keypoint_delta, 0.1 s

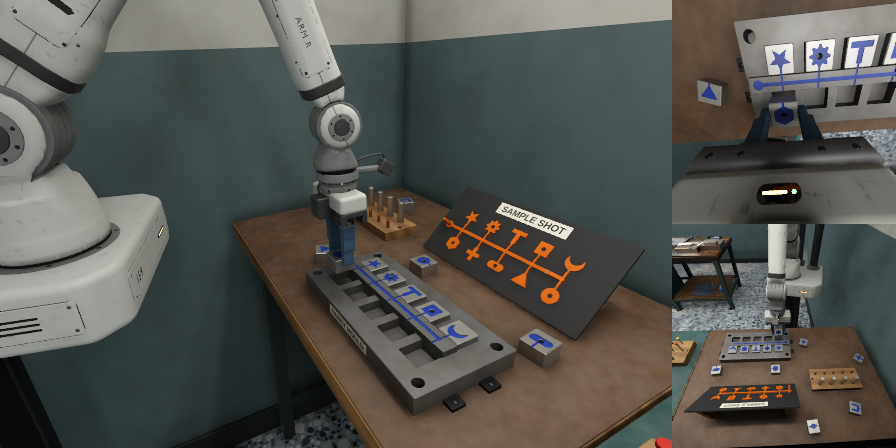R -4 318 608, 1 100 0, 44 0 -90, 39. Base. Camera 400, -2 40 92, 100 4 0

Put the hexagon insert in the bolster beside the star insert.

R500506500517500466483501535 B500500500
